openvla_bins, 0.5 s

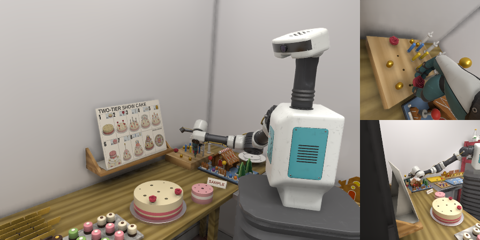R 95 193 1661, -4 95 31, 3 -31 95, 22, tips 15 28 124, 24 63 126, 6 65 125, -10 42 57, -22 41 51. Base. Camera 691, 4 -97 -25

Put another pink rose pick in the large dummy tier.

90 110 54 130 69 113 17 128 129 127 128 128 128 128 127 127 127 129 127 128 128 128 128 128 128
